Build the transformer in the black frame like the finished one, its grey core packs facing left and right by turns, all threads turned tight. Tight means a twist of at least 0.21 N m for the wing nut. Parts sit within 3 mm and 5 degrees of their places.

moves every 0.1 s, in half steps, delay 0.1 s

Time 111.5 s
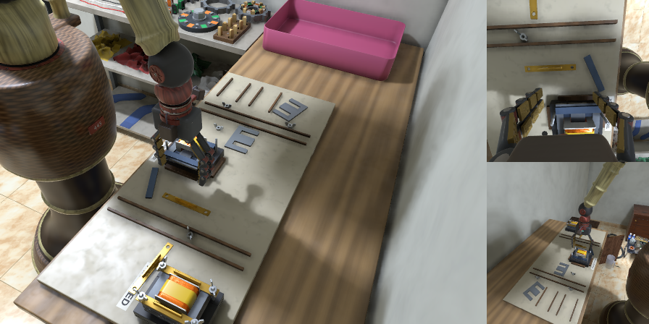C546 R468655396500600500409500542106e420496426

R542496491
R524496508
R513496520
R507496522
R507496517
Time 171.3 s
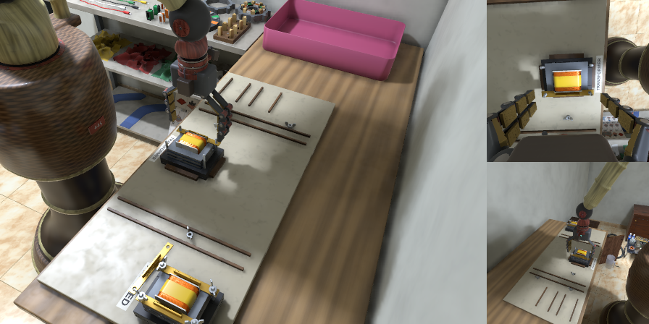C546 R473644423500600500409500542130e418488443

R489490437500502500460
R486496415500502500460
R482498401500502500500
R480496395
R479496394497504499460
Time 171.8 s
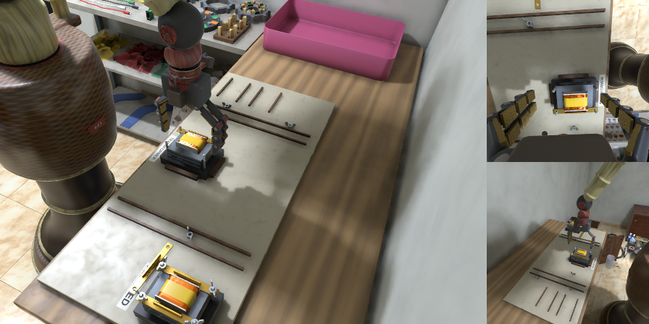C546 R470642405500600501410500543129e415488434

R482496394497504499460
R482496394498502501460
R480498393498502501460
R480498393497504499460
R483496396497504499460
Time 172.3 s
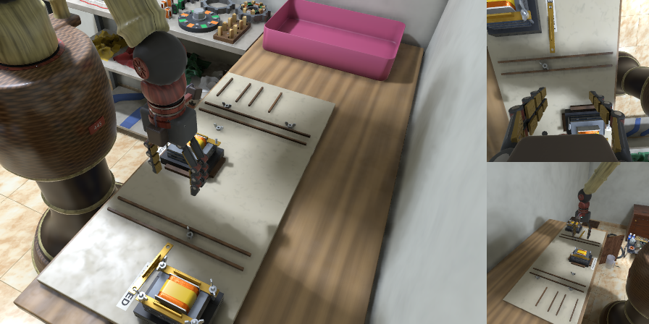C546 R466641376500600501411499546088e413492419

R483496403498502501460
R485500414498502501460
R488510433497502499467
R490524453
R494540477
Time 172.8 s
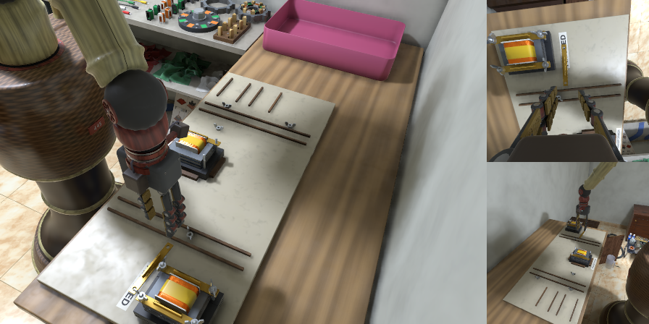C546 R462643351500600501412500548042e412499406

R497550492
R498542501
R499526503
R499508503
hold
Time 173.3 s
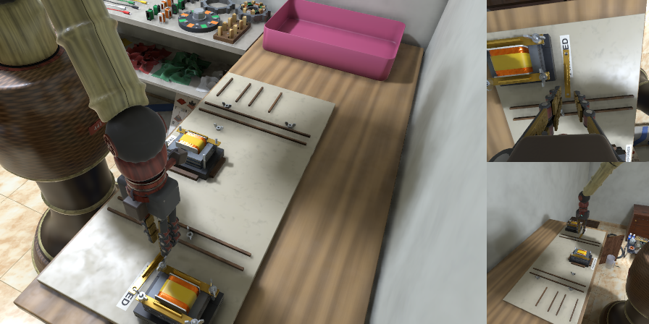C546 R461654348500600501412500548027e415506401

hold
hold
hold
hold
R501496504
R500496507
